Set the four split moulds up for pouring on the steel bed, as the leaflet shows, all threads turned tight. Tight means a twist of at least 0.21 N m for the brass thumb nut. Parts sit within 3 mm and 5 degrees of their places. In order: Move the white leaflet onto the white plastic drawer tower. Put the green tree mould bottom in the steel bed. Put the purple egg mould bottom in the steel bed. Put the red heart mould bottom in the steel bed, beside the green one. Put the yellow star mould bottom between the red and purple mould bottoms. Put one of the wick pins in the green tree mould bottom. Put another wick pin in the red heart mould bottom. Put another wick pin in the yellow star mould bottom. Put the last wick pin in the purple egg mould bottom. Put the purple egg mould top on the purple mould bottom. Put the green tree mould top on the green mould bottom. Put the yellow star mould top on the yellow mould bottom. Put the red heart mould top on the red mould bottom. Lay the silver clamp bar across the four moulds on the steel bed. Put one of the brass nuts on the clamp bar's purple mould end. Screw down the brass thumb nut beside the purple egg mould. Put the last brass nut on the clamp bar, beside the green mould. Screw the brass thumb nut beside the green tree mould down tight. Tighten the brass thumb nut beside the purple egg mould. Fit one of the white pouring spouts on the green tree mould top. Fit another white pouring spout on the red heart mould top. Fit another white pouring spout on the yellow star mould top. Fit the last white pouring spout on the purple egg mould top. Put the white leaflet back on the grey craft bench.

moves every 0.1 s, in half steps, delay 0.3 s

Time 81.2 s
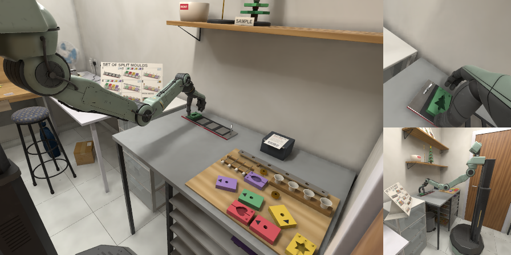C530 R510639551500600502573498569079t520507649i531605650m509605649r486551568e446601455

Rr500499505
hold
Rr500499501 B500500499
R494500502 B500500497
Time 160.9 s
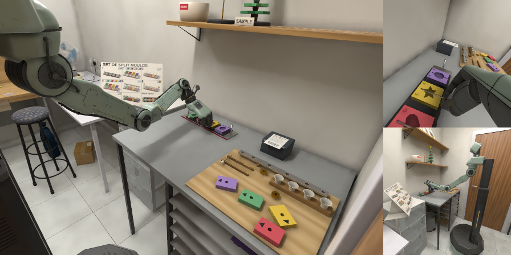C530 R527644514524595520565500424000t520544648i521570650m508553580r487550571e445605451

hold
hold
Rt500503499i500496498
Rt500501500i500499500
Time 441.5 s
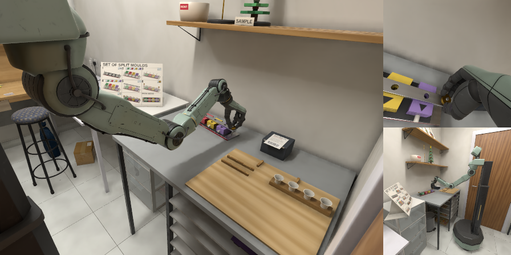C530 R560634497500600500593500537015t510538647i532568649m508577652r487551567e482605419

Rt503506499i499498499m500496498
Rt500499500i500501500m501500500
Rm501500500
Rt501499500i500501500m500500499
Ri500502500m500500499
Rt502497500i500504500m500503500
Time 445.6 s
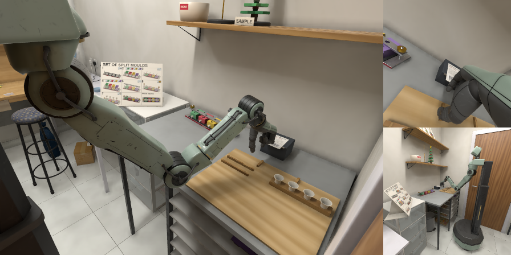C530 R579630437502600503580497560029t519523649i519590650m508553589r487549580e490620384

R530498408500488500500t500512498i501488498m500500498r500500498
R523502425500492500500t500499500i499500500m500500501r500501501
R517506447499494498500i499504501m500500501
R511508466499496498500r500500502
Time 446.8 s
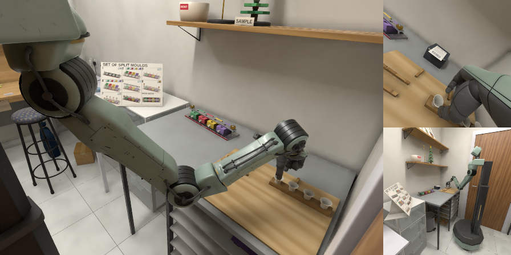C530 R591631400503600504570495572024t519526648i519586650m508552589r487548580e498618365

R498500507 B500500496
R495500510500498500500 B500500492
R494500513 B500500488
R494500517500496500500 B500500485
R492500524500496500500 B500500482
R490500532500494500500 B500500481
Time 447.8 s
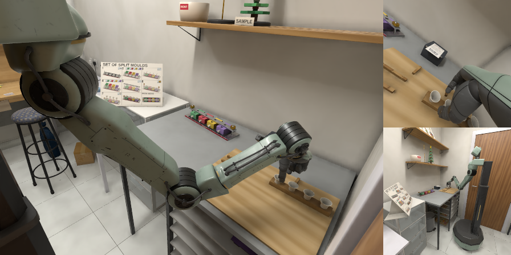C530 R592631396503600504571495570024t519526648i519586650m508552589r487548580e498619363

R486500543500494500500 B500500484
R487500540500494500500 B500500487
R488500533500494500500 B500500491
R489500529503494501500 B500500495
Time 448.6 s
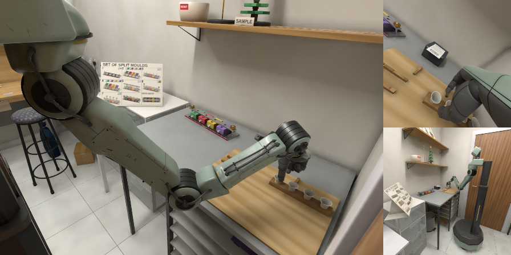C530 R592631398503600504571495571024t519526648i519586650m508552589r487548580e498619363

R497500504
hold
hold
hold
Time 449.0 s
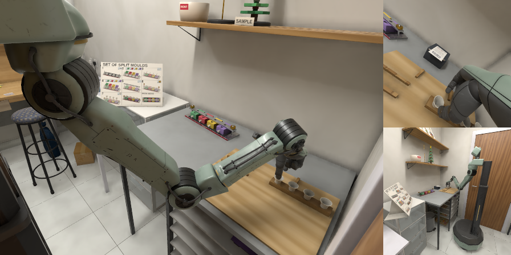C530 R591631401503600504570495572024t519526648i519586650m508552589r487548580e498620364

R497498502
R493498504
R493498504
hold
hold
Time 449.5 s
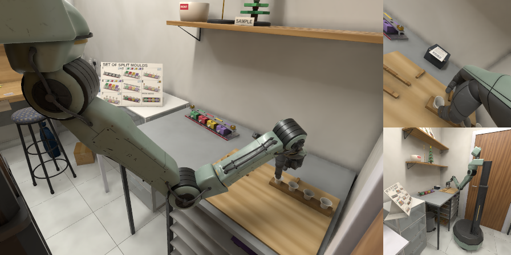C530 R590631401503600504569495572024t519526648i519586650m508552589r487548580e498620364

hold
hold
R499520498499502498500
R501540497
R500546500
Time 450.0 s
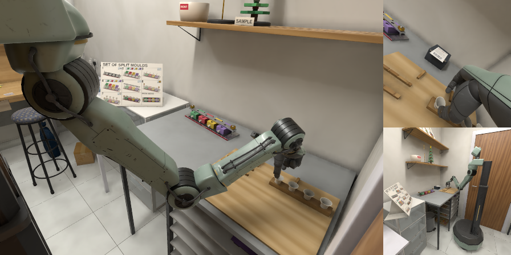C530 R589631402503600504569495572024t519526648i519586650m508552589r487548580e498620365

R500538500
R500526500
R500516500
hold
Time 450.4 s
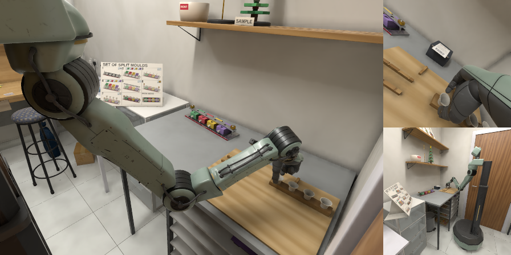C530 R589639402504600503570495571024t519526648i519586650m508552589r487548580e495622364

R500502500
hold
hold
Rt500502501i500497500
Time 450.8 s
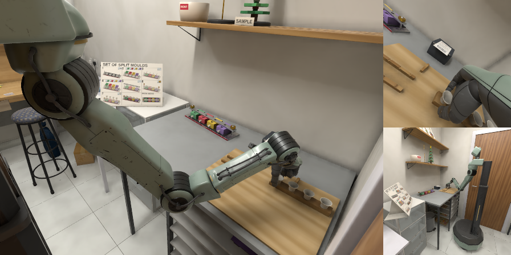C530 R590642401504600503570495571024t519526648i519586650m508552589r487548580e493623364

Rt500505501i501494500
Rt500505500i501493500
Rt500506500i501493500
Rt500506500i501494500
Rt500505500i501494500
Rt500505500i501494500
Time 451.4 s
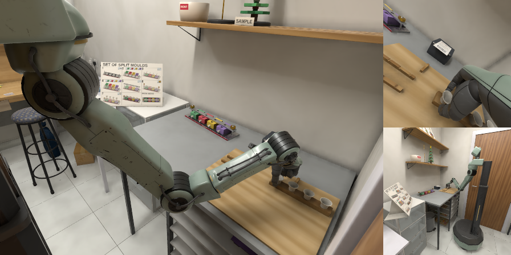C530 R590642401504600503570495571016t520531649i520580650m508552589r487548580e493623364

Rt500506500i500494500
Rt500502499i500497499
Rt500506498i500494498m500500498r500500498
R500500500t500509497i501491497m500500496r500500496
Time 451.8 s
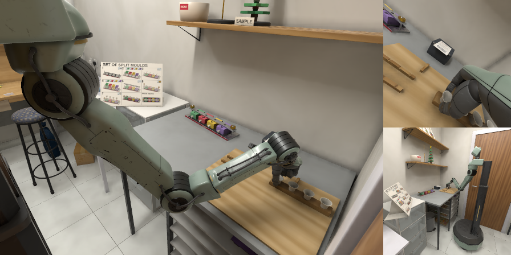C530 R590642401504600503570495571009t520535649i521574651m508552589r487548580e493623364

R500496500
R500490500t501509498m500500496r500500496
R500480500m500500496r500500497
R497472499m500500496r500500497
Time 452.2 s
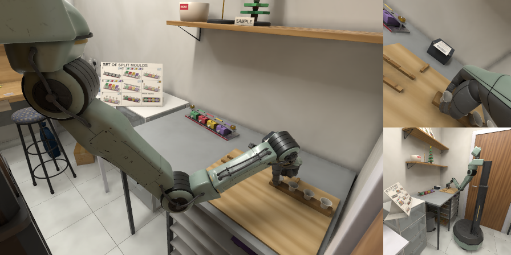C530 R590641401504600503570495571007t519536649i521573650m508552587r487549577e493623364

R500470500m500500496r500500497
R499470503
R494472515m500500496r500501497
R485476531500498500500
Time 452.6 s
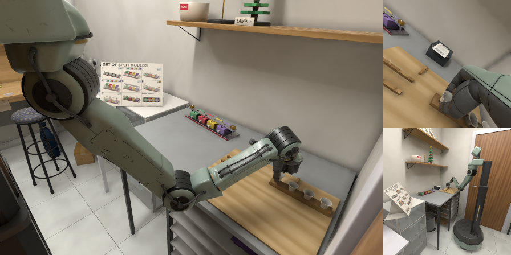C530 R589637401504600503570495571007t519536649i521573650m508553582r487549573e494622364

R470482558m500500497r500501497
R459488582500498500500m500501498r500501498
R449494602500496500500
R447496610m500501499r500502499
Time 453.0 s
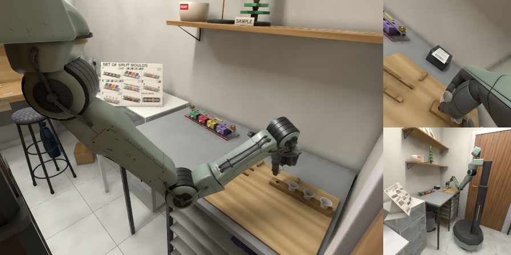C530 R587631406504600504570495572007t519536649i521573650m508553578r487550570e496621366

R444496614500496500500
R444498614501496502500
R444496614501496502500
R444496614
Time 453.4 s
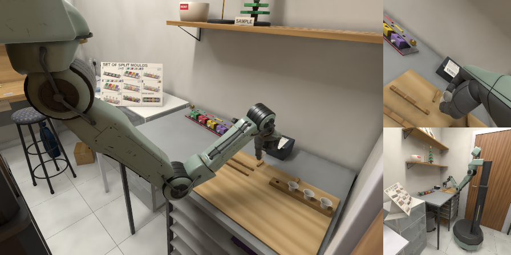C530 R576630429504600503568495573008t519536649i521573650m508554576r487551568e491623375

R444496614502496499500
R444498614502496499500
R446498613500496500500
R446496613500496500500
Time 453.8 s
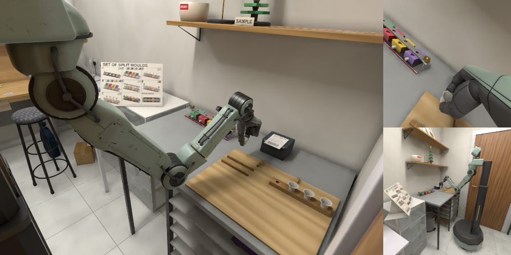C530 R564629454503600503566495575008t519536649i521573650m508554576r487552568e486622387

R443496612502496499500
R443496612
R443498612502496499500
R444496614
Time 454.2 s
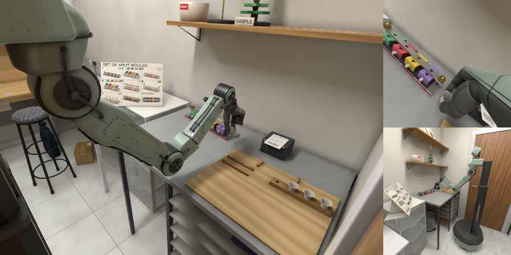C530 R552629479503600503564496577008t519536649i521573650m508554576r487552568e482619399

R446496613502496499500
R444496614
R444496614502496499500
R445496611
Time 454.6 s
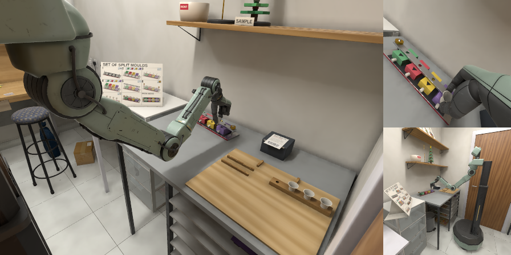C530 R539628504503600503562495578008t519536649i521573650m508554576r487552568e478614412

R447496610502496499500
R449496606
R454498594503498501500
R461502581503498501500
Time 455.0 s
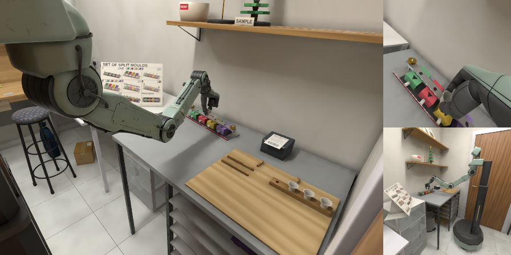C530 R527627528503600503560496580008t519536649i521573650m508554576r487552568e473603427

R472504561503498498500
R483506539
R491510521
R499510507
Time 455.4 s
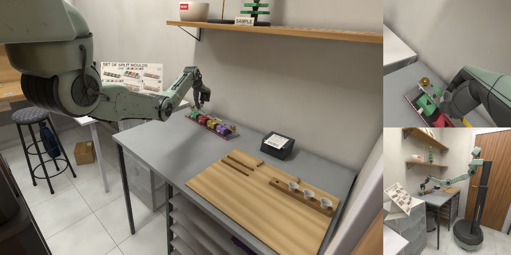C530 R517628548503600503558496581008t519536649i521573650m508554576r487552568e470587440

R503506501
hold
hold
R500500500
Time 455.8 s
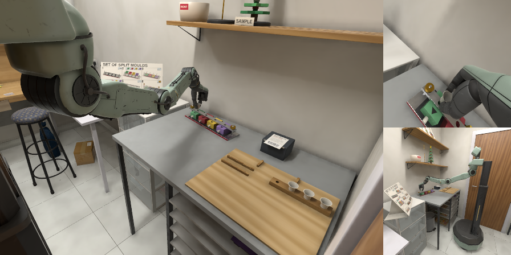C530 R515629553504600504558495581008t519536649i521573650m508554576r487552568e468581443

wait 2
R502500499
R502502499
R502508499
R500512500
R500510500
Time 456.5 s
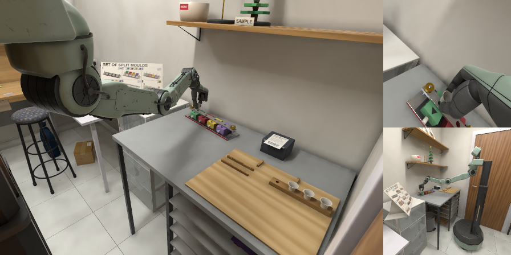C530 R515630553504600504558494581008t519536649i521573650m508554576r487552568e468582443

R500506500
R500504500
hold
hold
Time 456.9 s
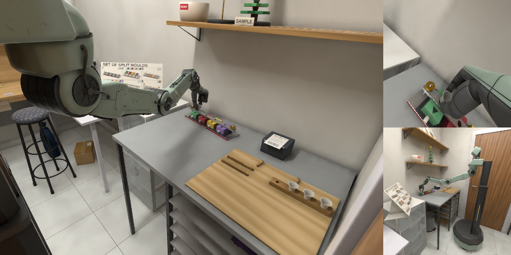C530 R516632553503600504558495581008t519536649i521573650m508554576r487552568e468582443

hold
R499504498
R499508498
R500510500
hold
